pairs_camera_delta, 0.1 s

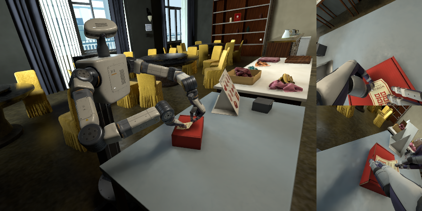R 73 172 885, 4 94 33, 48 -31 82, 30, tips 56 104 74, 27 143 97, 4 153 102, -17 145 98, -40 123 85. L 207 87 937, -28 84 47, -95 -32 0, 0, tips 15 -39 124, 17 -49 124, 6 -45 63, -10 -43 56, -22 -41 51. Base. Camera 597, -8 -91 -40

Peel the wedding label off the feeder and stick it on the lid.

R: position x=+1 y=+10 z=+4 rotation rx=+0.0 ry=+0.0 rz=-0.1 grip=+1 thumb thumb_x=+0 thumb_y=+0 thumb_z=+0 index index_x=+0 index_y=+0 index_z=+0 middle middle_x=+0 middle_y=+0 middle_z=+0 ring ring_x=+0 ring_y=-1 ring_z=+1 little little_x=+0 little_y=+0 little_z=+0 | L: position x=+0 y=+0 z=+0 thumb thumb_x=+4 thumb_y=-15 thumb_z=-6 index index_x=+3 index_y=+17 index_z=-8 ring ring_x=+0 ring_y=+1 ring_z=+0 little little_x=+0 little_y=+0 little_z=+1 | base forward=+0 left=+0 turn_left=+0.0
